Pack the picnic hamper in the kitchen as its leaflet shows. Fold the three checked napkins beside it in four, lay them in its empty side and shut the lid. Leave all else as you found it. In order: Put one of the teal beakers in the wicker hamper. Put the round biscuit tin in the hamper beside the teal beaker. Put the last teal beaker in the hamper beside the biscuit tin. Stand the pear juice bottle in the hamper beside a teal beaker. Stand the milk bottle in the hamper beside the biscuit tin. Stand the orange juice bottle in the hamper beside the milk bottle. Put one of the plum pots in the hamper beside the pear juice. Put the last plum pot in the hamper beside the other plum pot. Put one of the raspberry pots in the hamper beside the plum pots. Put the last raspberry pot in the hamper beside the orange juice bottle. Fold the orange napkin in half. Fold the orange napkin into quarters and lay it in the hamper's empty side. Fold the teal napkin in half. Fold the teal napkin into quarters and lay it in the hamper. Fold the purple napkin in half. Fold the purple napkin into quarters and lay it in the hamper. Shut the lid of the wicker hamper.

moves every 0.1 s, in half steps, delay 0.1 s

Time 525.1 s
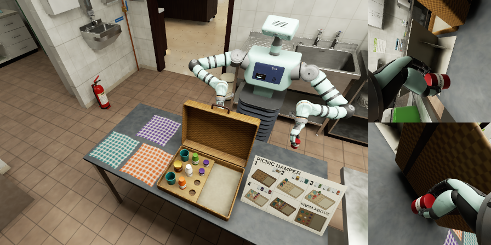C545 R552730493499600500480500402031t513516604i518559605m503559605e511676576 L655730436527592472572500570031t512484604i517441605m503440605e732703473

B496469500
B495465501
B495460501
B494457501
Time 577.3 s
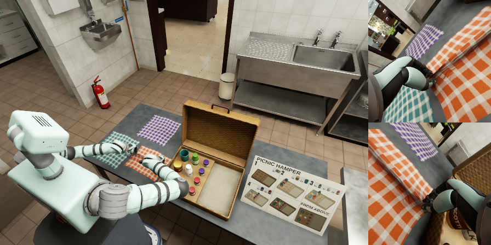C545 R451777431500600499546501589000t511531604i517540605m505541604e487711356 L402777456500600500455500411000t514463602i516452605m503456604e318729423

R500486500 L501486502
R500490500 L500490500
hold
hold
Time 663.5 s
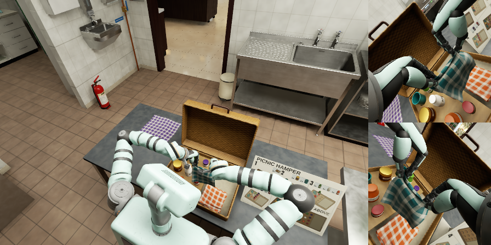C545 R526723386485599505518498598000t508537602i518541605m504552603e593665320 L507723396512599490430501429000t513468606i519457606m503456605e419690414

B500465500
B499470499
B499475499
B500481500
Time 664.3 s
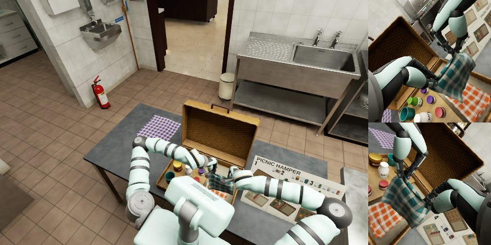C545 R549723374485599505518498598000t508537602i518541605m504552603e613665310 L529723384512599490430501429000t513468606i519457606m503456605e439690403

hold
hold
hold
R502498496 L502498496
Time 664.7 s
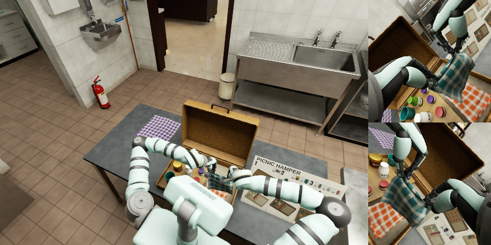C545 R548723374485599504518498598000t508537602i518541605m504552603e613665309 L528723384512599490430501429000t513468606i519457606m503456605e439690403

hold
hold
L497498500
hold
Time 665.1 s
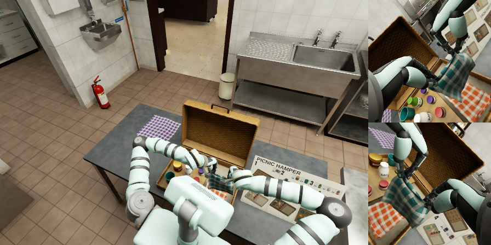C545 R548723374485599504518498598000t508537602i518541605m504552603e613665310 L529723384512599490430501429000t513468606i519457606m503456605e440690403

hold
hold
hold
R497504497 L497504497
R496512495 L495512497
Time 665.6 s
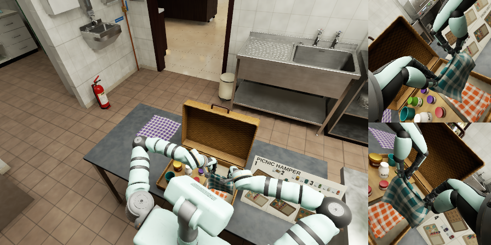C545 R548723374485599504518498598000t508537602i518541605m504552603e613665310 L529723384512599490430501429000t513468606i519457606m503456605e440690403

R495520494 L492522493
R494528492 L492528493
R494530492 L494528492
R494528492 L492528491
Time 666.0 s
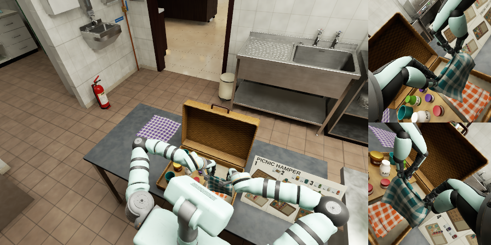C545 R547728373485599504518498598000t508537602i518541605m504552603e613667311 L528727383512599490430501429000t513468606i519457606m503456605e439693403

R495530491 L492530491
R495530491500498500500 L492530491
R494530492 L492528491500498500500
R494530492 L491530492
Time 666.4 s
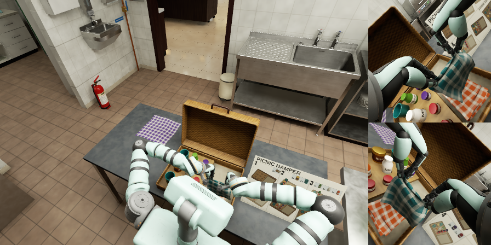C545 R546734372485599504518498598000t508537602i518541605m504552603e613672314 L526734382512599490430501429000t513468606i519457606m503456605e438697403

R494530492 L491530492
R494530492 L494528492
R496530495 L496528495503500500500
R500528500 L497530500
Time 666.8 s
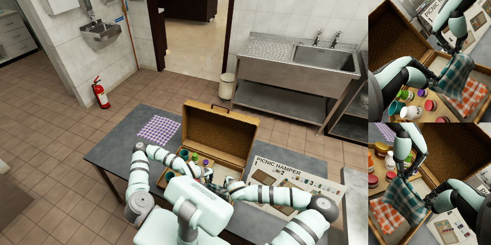C545 R545741371485599504518498598000t508537602i518541605m504552603e613677317 L525741381512599490430501428000t513468606i519457606m503456605e437702403

R503528503 L501528504
R505528506 L503528507
R508528509 L504528512
R507526512 L506526513
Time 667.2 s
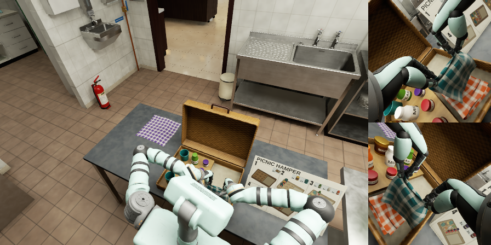C545 R545748372485599504518499598000t508537602i518541605m504552603e613682318 L525748382512599491430502428000t513468606i519457606m503456605e437708402

R510522515 L507522515
R511520517 L509518518500500500500
R511518520 L509518521
R512518521 L510516522
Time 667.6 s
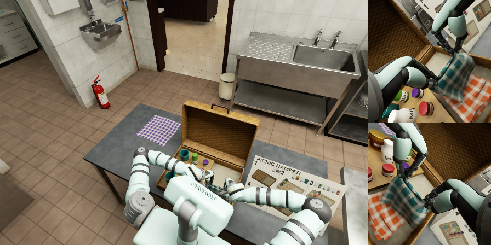C545 R547754375485599504518499598000t508537602i518541605m504552603e613687319 L527753386512599491430501428000t513468606i519457606m503456605e437712402

R513518523 L510516522
R513516523 L510516522
R512516521500500500500e497508505 L510516522500500500500
R512518521 L510518522
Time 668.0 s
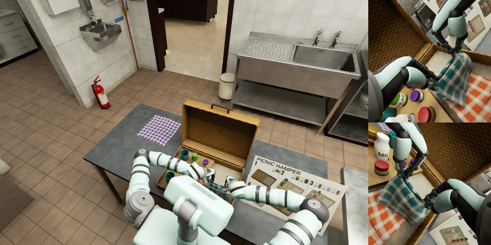C545 R550758381485599504518499598000t508537602i518541605m504552603e613690320 L530758391511599491430501428000t513468606i519457606m503456605e437714401

R512518521498500501500 L510518522498500501500
R514518520 L510518522
R515516521497500500500 L512516521498500501500
R513518523497500500500 L512516521497500500500
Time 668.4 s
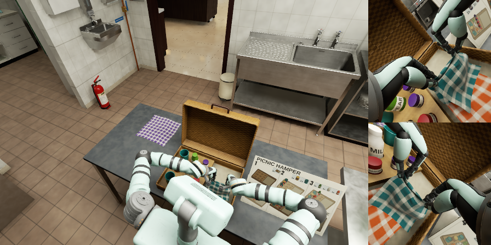C545 R552762386484599503518500598000t508537602i518541605m504552603e612692321 L532762396511599489430500428000t513468606i519457606m503456605e438716401

R512518521498500501500 L510518522497500500500
R512516518 L509518521498500501500
R511514517500500500500 L509514518
R510512515498500501500 L507510515500500500500
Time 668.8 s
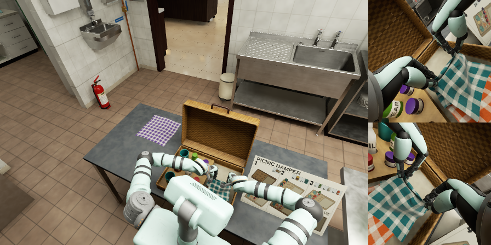C545 R555766391484599501517502598000t508537602i518541605m504552603e611695322 L535766401510599487430498428000t513468606i519457606m503456605e440718400

R506508511 L503508510
R504504505 L502504506500500500500
R503502500 L501500502
R502500499 L500498500
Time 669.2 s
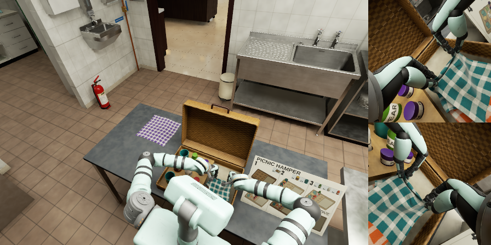C545 R556769394483599500517503598000t508537602i518541605m504552603e610696323 L536769404510599487430497428000t513468606i519457606m503456605e441719400

hold
hold
hold
R501502502500502500500 L500502503498502501500
R503506507 L502504509
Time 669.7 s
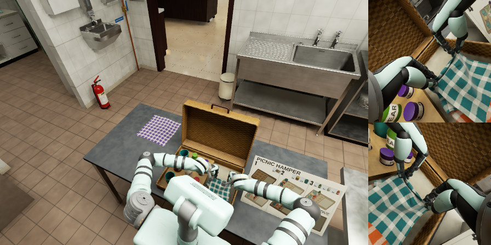C545 R556769394483599500517503598000t508537602i518541605m504552603e610696323 L537769404510599487430497428000t513468606i519457606m503456605e441720400

R504508512497504500500 L503508516500504500500
R504510515 L504510520500504500500
R505512516498504501500 L504510520498504501500
R507512515498506501500 L504510520498506501500
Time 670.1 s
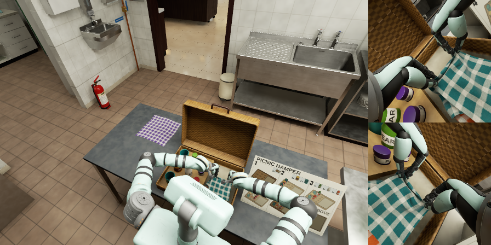C545 R557771397483598499520505598000t508537602i518541605m504552603e609698325 L538771408509598485429496430000t513468606i519457606m503456605e442720400

R507512515500506500500 L506512521498506501500
R507512515500504500500 L506512521498504501500
R507512515498504501500 L504512520498504501500
R507514515498504501500 L504512520
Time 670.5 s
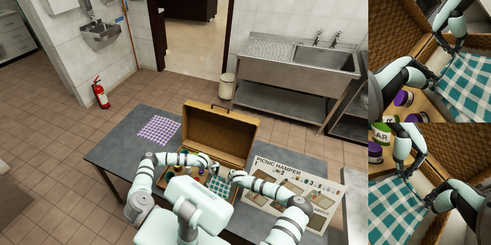C545 R558774401482598498524506597000t508537602i518541605m504552603e607700327 L539774412507598483426493433000t513468606i519457606m503456605e444721400

R508514517499504498500 L506512521500504500500
R508512517499504498500 L506512521
R510512515e486506514 L505512519501502502500
R509512514500502500500 L507512518501502502500
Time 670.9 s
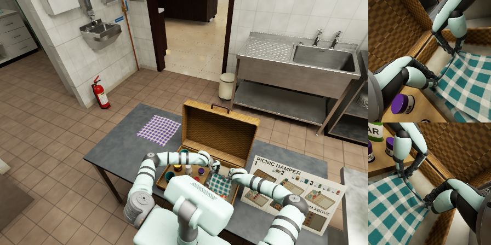C545 R560778405481598497526508596000t508537602i518541605m504552603e604702329 L541778417506598482424493435000t513468606i519457606m503456605e447722400

R507510512500502500500 L505510516500502500500
R508508509500502500500 L503508513498502501500
R505506506500502500500 L502506509
R503504503 L501502507500502500500
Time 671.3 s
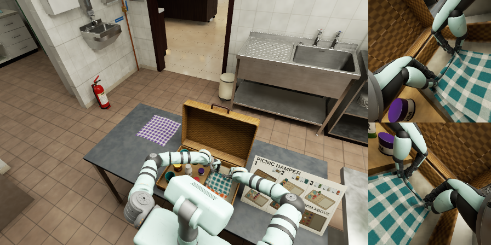C545 R561780408481598497527508596000t508537602i518541605m504552603e602703331 L542780420505598481424491436000t513468606i519457606m503456605e450723400

hold
hold
hold
R504498499502498499500 L499498498503498500500
R506498501502496499500 L499498498504494499500
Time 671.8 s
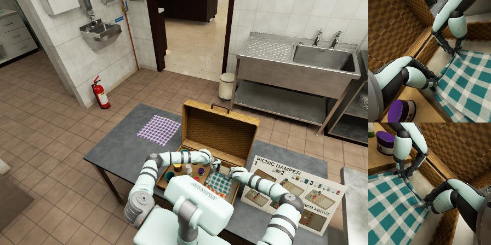C545 R561781409481598497528508596000t508537602i518541605m504552603e602704332 L543781421505598481423492437000t513468606i519457606m503456605e450723400

R507498502503492497500 L500498500504492499500
R508498504503490497500 L500498500504490499500
R510498502503490497500 L500498500505490496500
R508496504506490498500 L500498500505490496500
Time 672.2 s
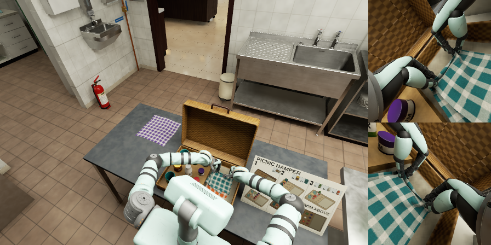C545 R562781410482598498523506597000t508537602i518541605m504552603e602704331 L543781421507598484427494432000t513468606i519457606m503456605e450724399

R508496504504492499500 L499496498504492499500
R507498502503492497500 L499496498504492499500
R506498501 L499498498503494500500
R504498499502496499500
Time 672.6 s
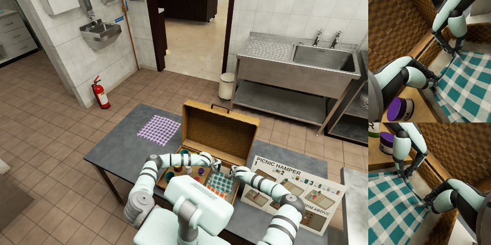C545 R564780411483599500516503599000t508537602i518541605m504552603e602704331 L544780421510599487431498427000t513468606i519457606m503456605e450725399

L497498500
R503498497 L497498500502498499500
hold
L496498501501500502500
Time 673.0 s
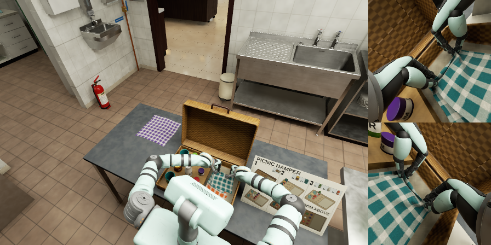C545 R564780412484599500514502599000t508537602i518541605m504552603e603705331 L544780421511599488433498426000t513468606i519457606m503456605e450725399

hold
L497498500
hold
Rt506508497i499491496m499500500
Rt505496500i500506500m500502501
Rt504487502i500514501m500503502
Rt504485503i498514500m500503502
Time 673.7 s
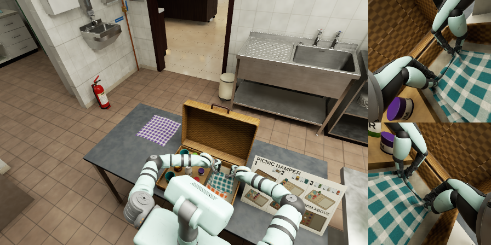C545 R564780412484599500514502599000t509537602i519542605m503552603e603705331 L544780421510599488433498426000t513468606i519457606m503456605e450725399

Rt502488502i498512499
Rt501495501i499505500
Rt500499500i500501500
hold
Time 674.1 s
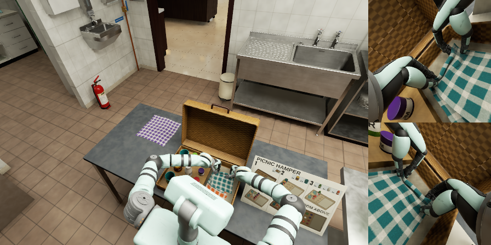C545 R564781412484599500514502599020t513523605i517556605m504555605e603705330 L543781422510599488433498426000t513468606i519457606m503456605e450725399

hold
R499490498
R500484500
R503478500
R503474500
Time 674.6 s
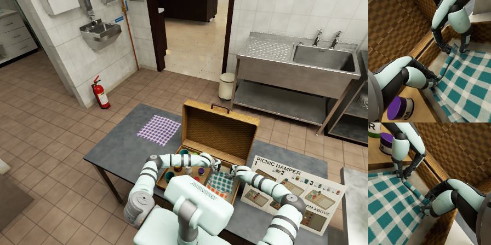C545 R564779412484599500514502599020t513523605i518556605m504555605e603704330 L543781422510599488433498426000t513468606i519457606m503456605e450725399

R502472499
R501472494
R498474491500502500500
R497480487500506497500
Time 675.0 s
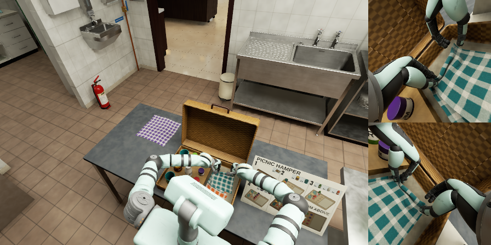C545 R565774412484599500514502599020t513523605i518556605m504555605e604700330 L543781422510599488433498426000t513468606i519457606m503456605e450725399

R495488481499510496500
R493494475498512494500
R491496473498512491500
R491496473498514491500
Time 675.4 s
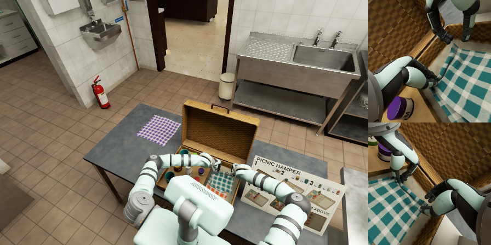C545 R564771408487599501521502598020t513523605i518556605m504555605e605698329 L543781422510599488433498426000t513468606i519457606m503456605e450725399

R492498471499514493500
R493498472499514493500e494492505
R491502473499512493500
R491506476499510493500
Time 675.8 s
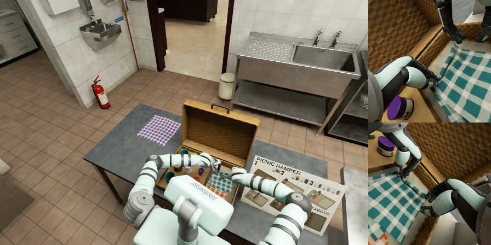C545 R563771403493600501532501595020t513523605i518556605m503555605e605696329 L543781422510599488433498426000t513468606i519457606m503456605e450725399

R492510478499508496500
R494512479499506498500
R494514479499504498500
R494516479500504497500
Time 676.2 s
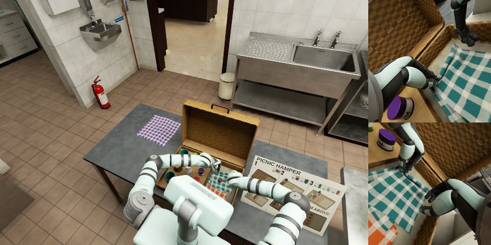C545 R562773399496600501537500593020t513523605i518556605m504555605e604697330 L543781422510599488433498426000t513468606i519457606m503456605e450725399

R495514484500504497500
R496510485499504498500
R497506487
R498504491
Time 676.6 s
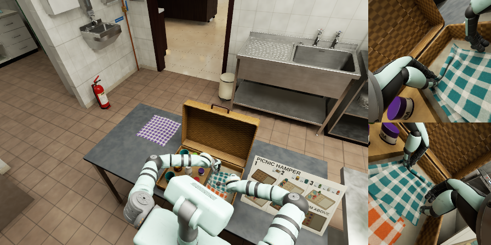C545 R560778395498600501541500591020t513523605i518556605m504555605e604700330 L543781422510599488433498426000t513468606i519457606m503456605e450725399

hold
hold
hold
R499498498503502495500
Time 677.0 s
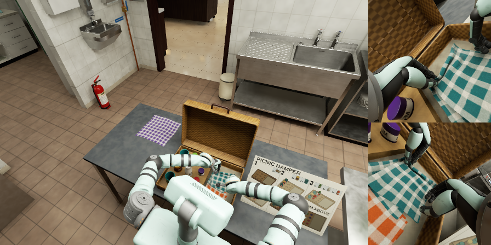C545 R560778394498600501541500591020t513523605i518556605m504555605e604700330 L543781422510599488433498426000t513468606i519457606m503456605e450725399

R500500497508502491500
R500500497511502488500
R502500499514502486500
R503502497516502485500e489512509
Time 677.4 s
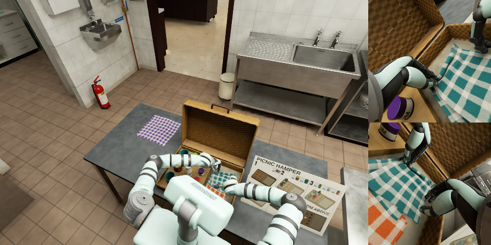C545 R561779394505600507542492590020t513523605i518556605m504555605e603702331 L543781422510599488433498426000t513468606i519457606m503456605e450725399

R503504497514502486500
R502504499511502488500
R500506497507502492500
R500506497
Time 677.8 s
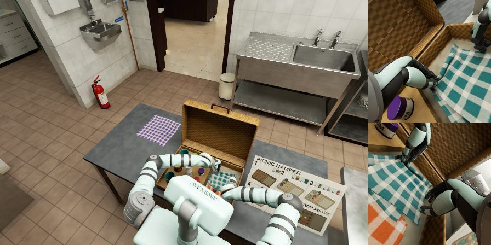C545 R562780394515598516542479588020t513523605i518556605m504555605e601705332 L543781422510599488433498426000t513468606i519457606m503456605e450725399

R500504497502500499500
R499504498
hold
R500498497
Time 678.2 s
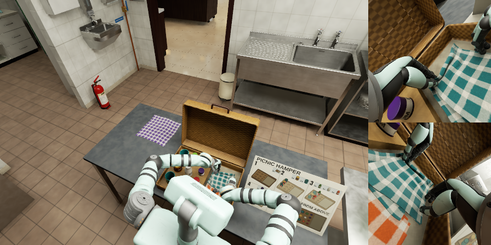C545 R562782394516597517542478588020t513523605i518556605m504555605e600706332 L543781422510599488433498426000t513468606i519457606m503456605e450725399

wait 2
R499500498
R499500498500498503500
R500500497
hold
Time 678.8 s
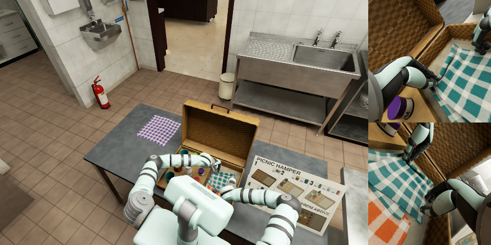C545 R562782394515597517541478588019t512523604i518556605m503555605e600707332 L543781422510599488433498426000t513468606i519457606m503456605e450725399

R497500497
R495500497
R491500495
R489500493t501499500
